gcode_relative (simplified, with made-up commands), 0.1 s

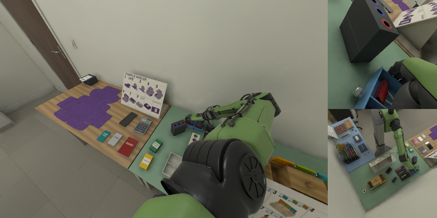R 261 -603 21, 1 -14 -99, 97 24 -2, 96, tips 15 -32 110, 21 118 117, 4 116 120, -12 116 117. Base. Head -49 46. Camera 103 -61 724, 46 -52 -72, -75 -66 0

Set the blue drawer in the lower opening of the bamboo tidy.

M100 (middle) 0.0 1.4 -1.3
